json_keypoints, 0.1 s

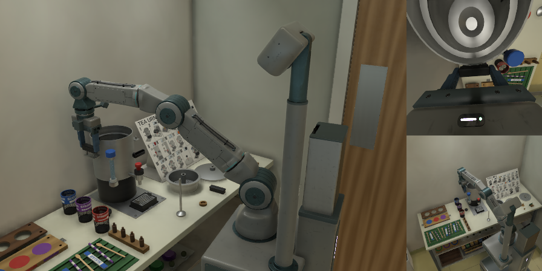R 698 86 260, 0 0 -100, -98 17 0, 69. Base. Camera -273 1097 842, 41 -83 -38, -90 -44 -1
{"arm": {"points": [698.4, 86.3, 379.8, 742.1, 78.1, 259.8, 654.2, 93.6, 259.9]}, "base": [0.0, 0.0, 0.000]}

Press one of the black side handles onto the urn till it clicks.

{"arm": {"points": [698.0, 86.1, 377.7, 736.9, 78.6, 257.6, 658.8, 92.8, 257.7]}}
